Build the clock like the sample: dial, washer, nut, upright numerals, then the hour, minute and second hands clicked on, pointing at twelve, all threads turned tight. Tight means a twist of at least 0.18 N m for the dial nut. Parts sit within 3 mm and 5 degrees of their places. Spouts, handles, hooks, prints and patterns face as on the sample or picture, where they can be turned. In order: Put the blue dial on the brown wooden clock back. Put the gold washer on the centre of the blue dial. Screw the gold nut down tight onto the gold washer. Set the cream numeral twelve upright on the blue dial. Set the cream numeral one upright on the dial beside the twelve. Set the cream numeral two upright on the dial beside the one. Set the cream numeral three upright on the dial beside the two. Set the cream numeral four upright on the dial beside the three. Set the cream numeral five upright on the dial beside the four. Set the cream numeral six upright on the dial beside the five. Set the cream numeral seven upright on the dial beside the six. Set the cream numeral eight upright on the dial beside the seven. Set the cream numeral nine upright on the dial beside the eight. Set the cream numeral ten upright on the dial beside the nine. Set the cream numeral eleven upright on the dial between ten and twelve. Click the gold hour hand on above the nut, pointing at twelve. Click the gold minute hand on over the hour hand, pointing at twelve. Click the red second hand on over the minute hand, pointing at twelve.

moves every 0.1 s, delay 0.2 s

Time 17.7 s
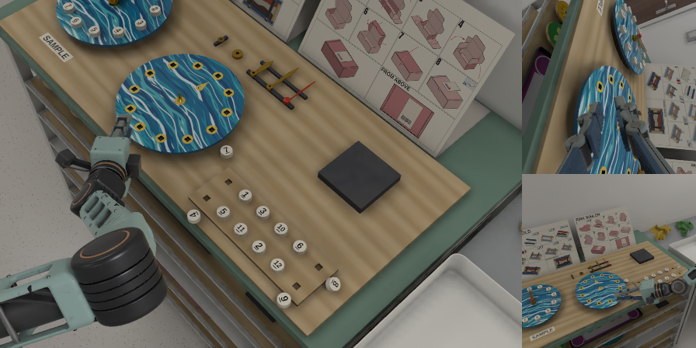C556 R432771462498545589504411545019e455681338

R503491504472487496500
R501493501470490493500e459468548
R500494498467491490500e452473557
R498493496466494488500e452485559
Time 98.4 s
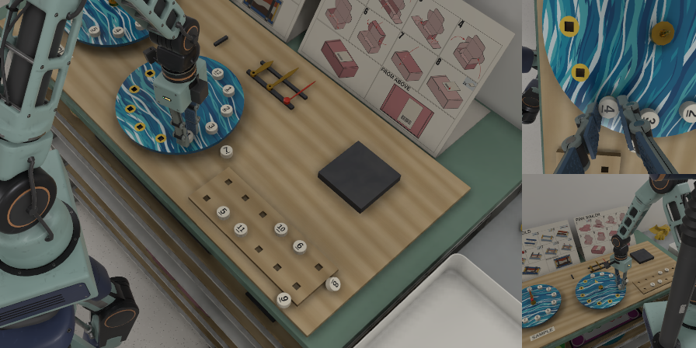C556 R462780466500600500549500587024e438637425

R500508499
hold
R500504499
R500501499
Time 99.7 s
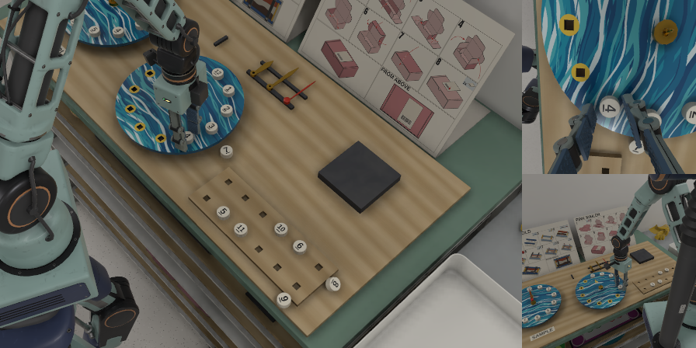C556 R462781465500600500549500587038e438637426

R502481496500501500500
R506478487500503500500
R513479474500506500500
R520483460500508500500
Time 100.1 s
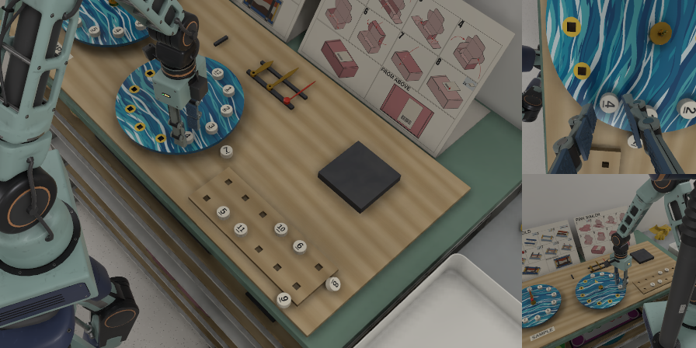C556 R462776465500600500549500587038e436635423

R523490451500509500500
R525497448500509500500
R525504448499509500500e504498484
R525510448499509500500e510501489
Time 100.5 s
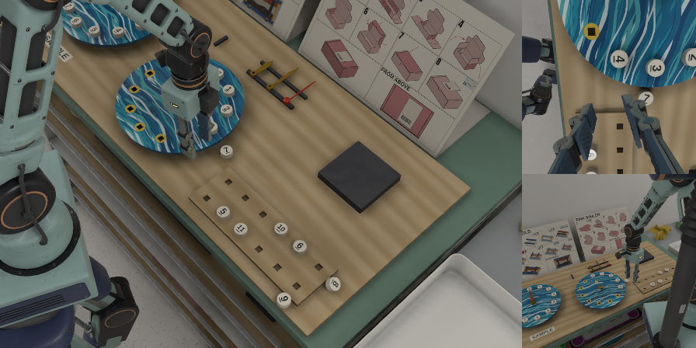C556 R469769449500600500558500581038e433630411

R520516457499508500500e517505494
R514523470499507500500e522509500
R508523484499504500500e521510505
R503518494e515508507
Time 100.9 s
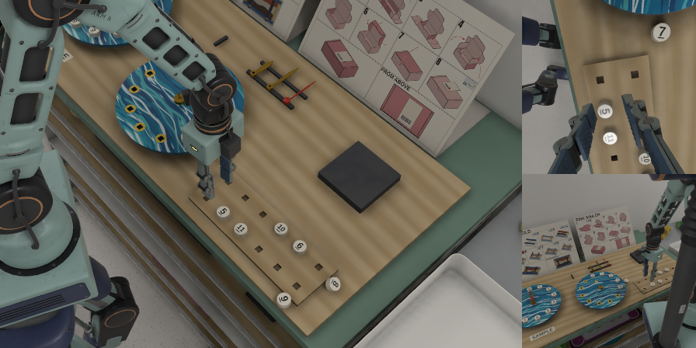C556 R479773428500600500569500573038e438630405

R500511499500500499500
R499505501
R500501501
hold
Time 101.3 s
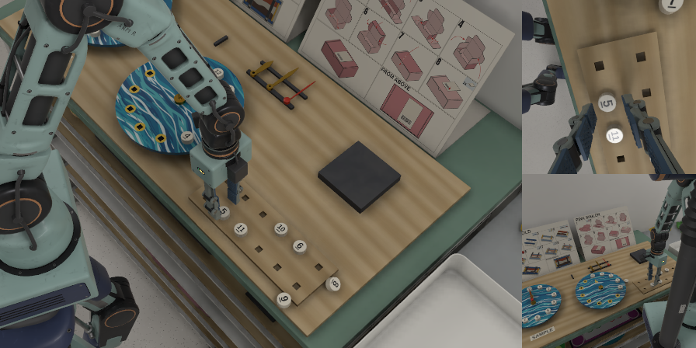C556 R481781423500600500571500570038e445634407

hold
R499506499
R498512498
R498513498
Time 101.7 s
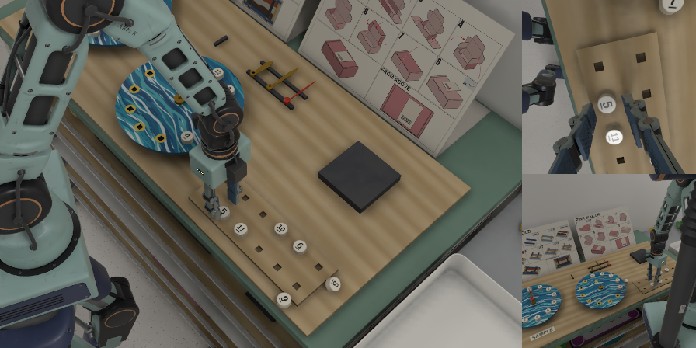C556 R481782424500600500571500570038e445634407

R500510500
R500506500
hold
hold
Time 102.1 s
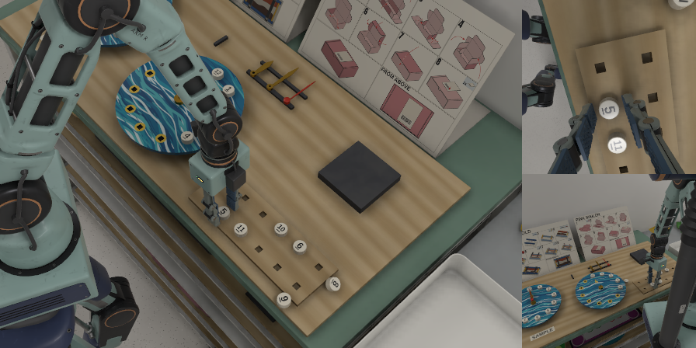C556 R481787423500600500571500570038e449636408

R500500500500500500462
hold
hold
hold
hold
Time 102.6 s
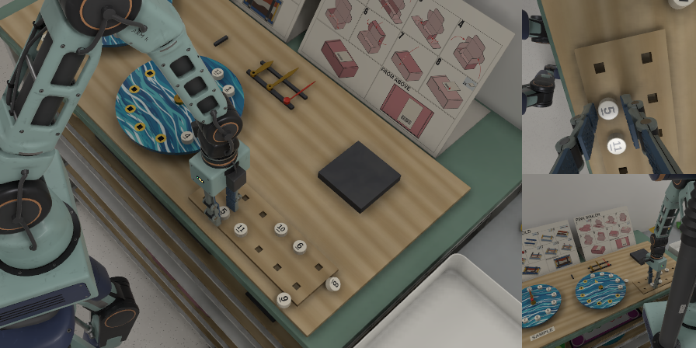C556 R481787423500600500571500570029e449637409

hold
R500499500
R500493500
R499486500
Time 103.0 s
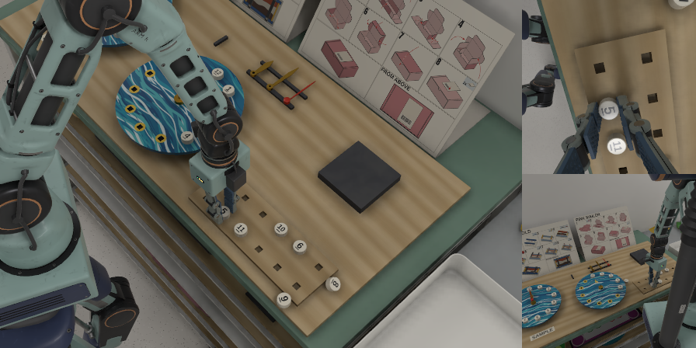C556 R481787423500600500571500570024e449637409

R497477504
R492472509
R483471521
R474472533
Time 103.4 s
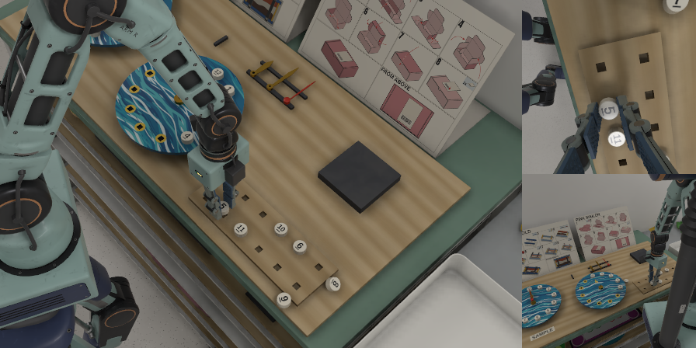C556 R481781424500600500571500570024e444633406

R469479540
R467486543
R466493544
R465498544
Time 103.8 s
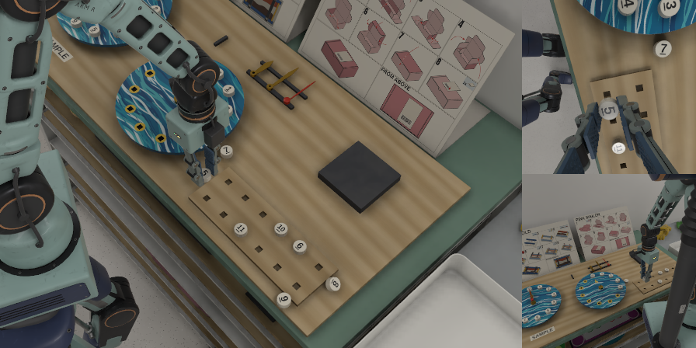C556 R470769437500600500571500570024e430628406

R466504544500501500500
R468509542
R474516533
R482520523
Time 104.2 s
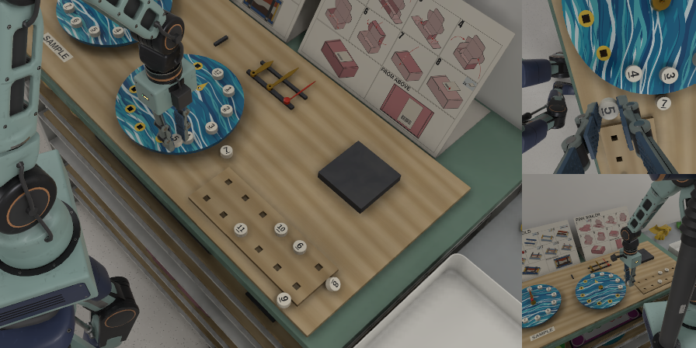C556 R456768456501600499571500570024e426628413

R491520511
R498516503
R500509499
R501503499501500500500
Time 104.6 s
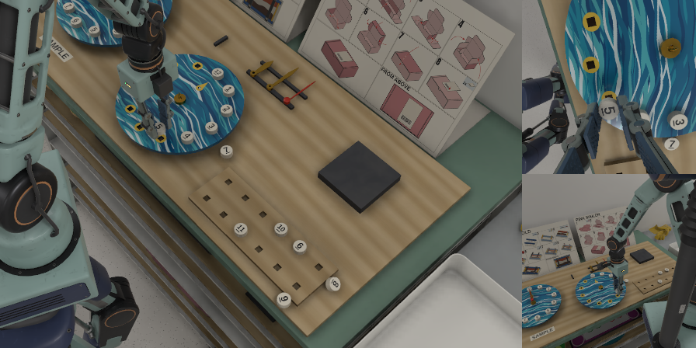C556 R447775467500600499572500570024e428633424

hold
hold
R500503501e498502505
R500505502500499500500
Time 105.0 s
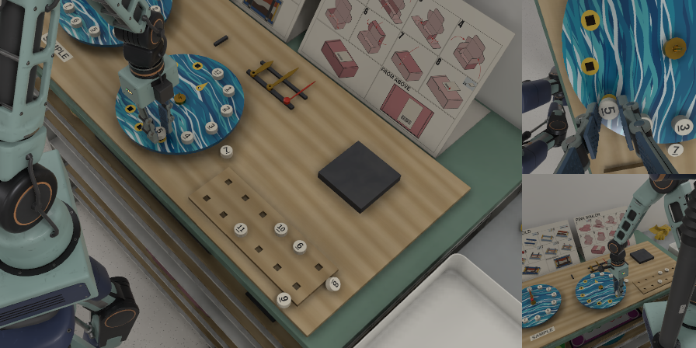C556 R448778467500600500572500570024e429634425

R500506501
R500507500
R500508500
R500508500
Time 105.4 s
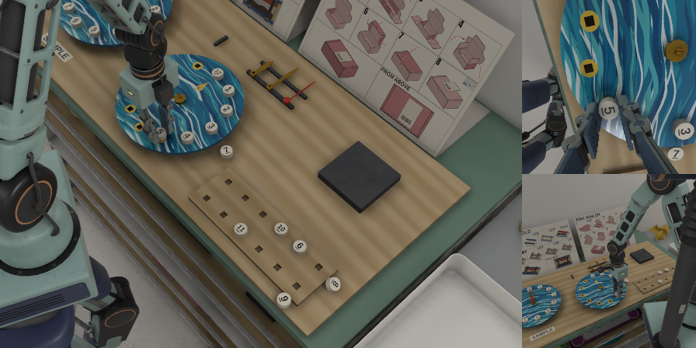C556 R448780467500600500571500570024e429634427

R500509500
R500509500
hold
R500508500
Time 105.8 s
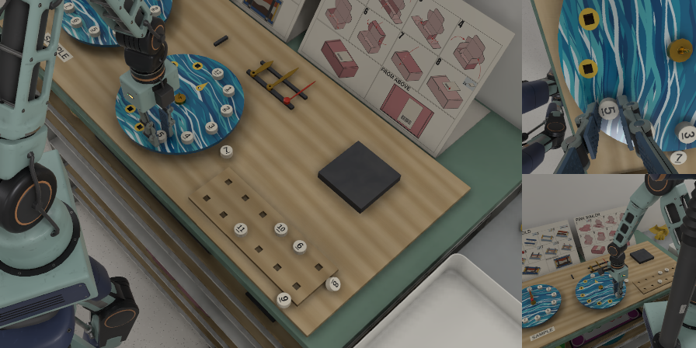C556 R448781467500600500571500570024e430635428

R500505500
R500501500
R500500500
hold
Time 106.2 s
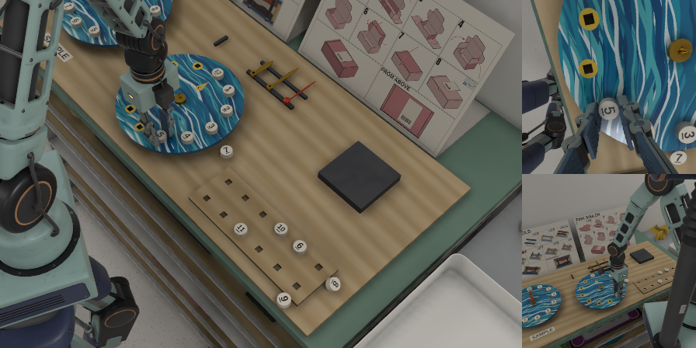C556 R448781467500600500571500570024e430635428

hold
R500500500499500500514
hold
hold
hold
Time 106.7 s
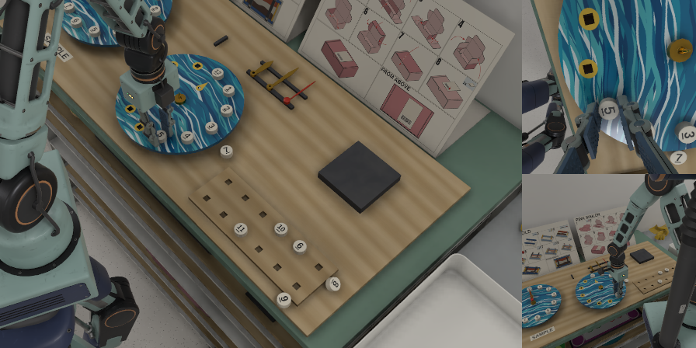C556 R448781467500600500571500570027e430635428

R500496500
R500489500
R505482496
R514479489501502500500
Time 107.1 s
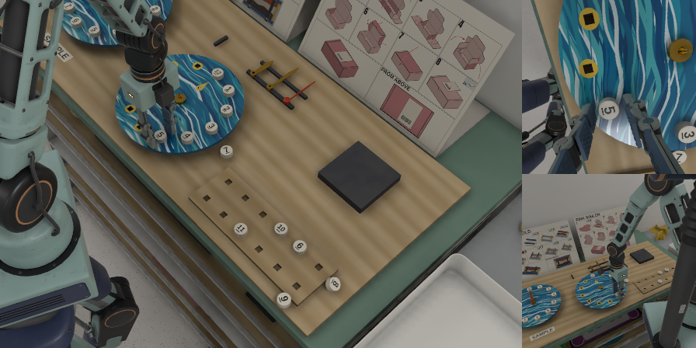C556 R448781467500600499571500570038e429635428

R525480478500504501500
R538483467500505501500
R546488461500505500500
R547492459500505500500
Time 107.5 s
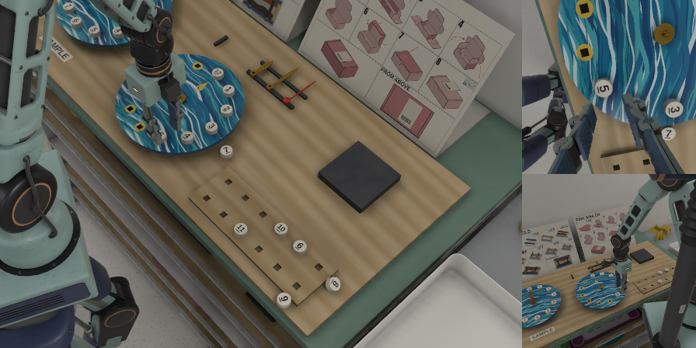C556 R453773462500600500573500568038e428631419

R548495458499505500500
R549497458499505499500
R549500459500505499500
R548501459500505499500
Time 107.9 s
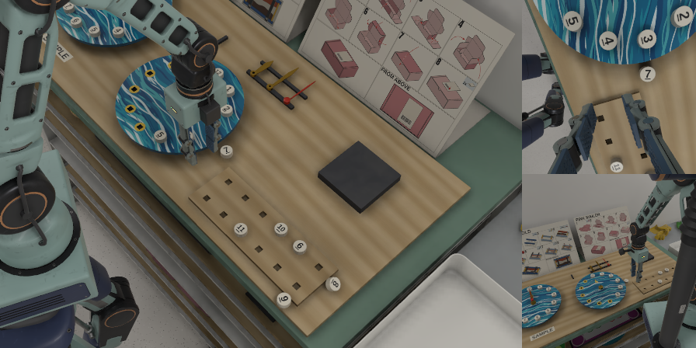C556 R473768444499600500578500563038e433629409

R548503458499505500500e522508493
R547505459499505500500
R548508460500506499500
R547511460500506499500
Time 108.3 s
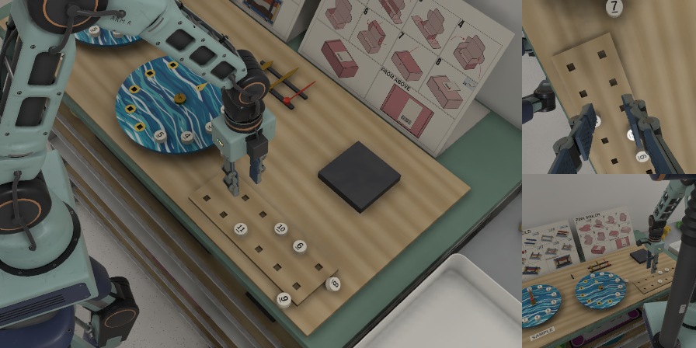C556 R494769426499600500582500557038e442632404

R542515464500505499500
R530519474499504499500
R518520485499503499500
R507517494
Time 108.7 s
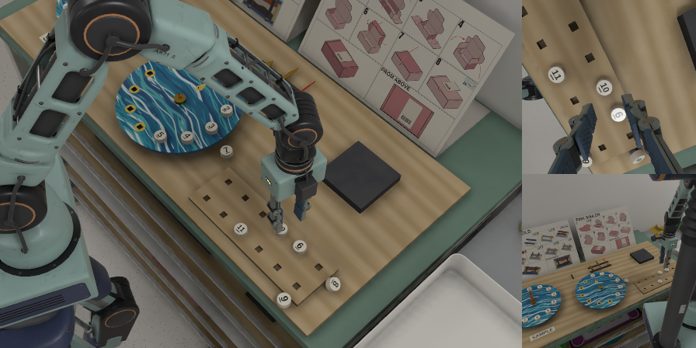C556 R514773408499600501587500550038e456639399

R501511499
R499505501
hold
hold
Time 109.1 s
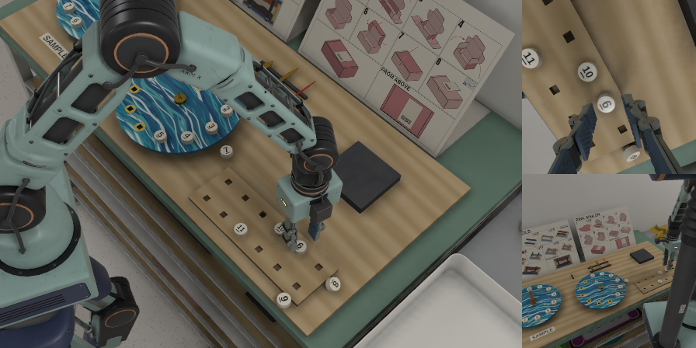C556 R518780404499600500588500547038e463644398

hold
R499505498
R497511496
R497513497501501500500
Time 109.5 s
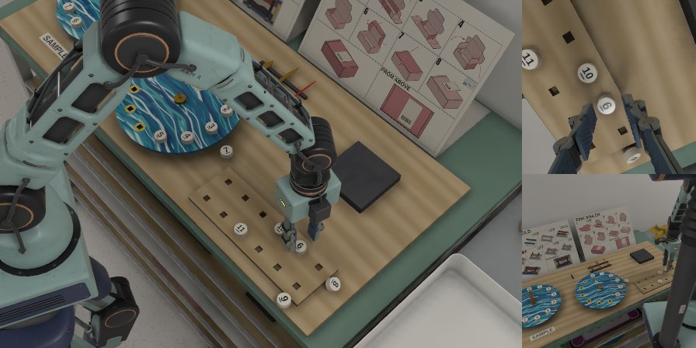C556 R518781404500600500588500547038e463644399

R499511499
R500507500
hold
hold
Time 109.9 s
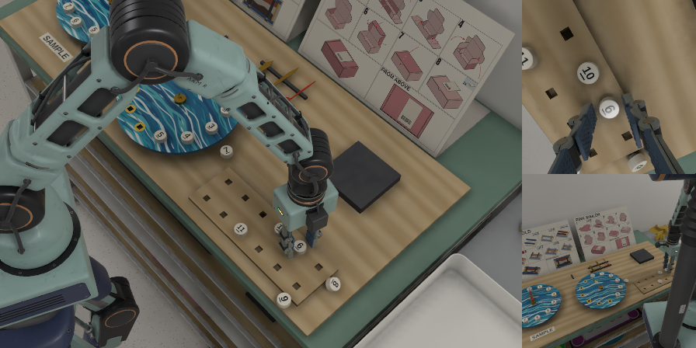C556 R517786403500600501588500547038e465646398

hold
R500500500500500500462
hold
hold
hold
